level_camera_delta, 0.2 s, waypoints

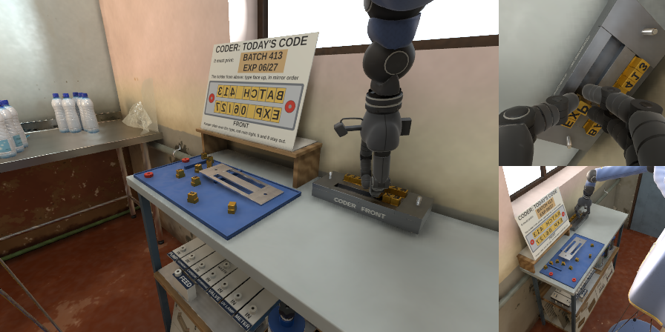R 275 245 503, 16 97 18, 26 -22 94, 6, tips 0 -15 177, 15 10 176, -15 17 178. Base. Camera 320, -1 36 93, 100 2 0

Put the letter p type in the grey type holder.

R501501499500500500494t500507498i500500500m500489496 B500500500
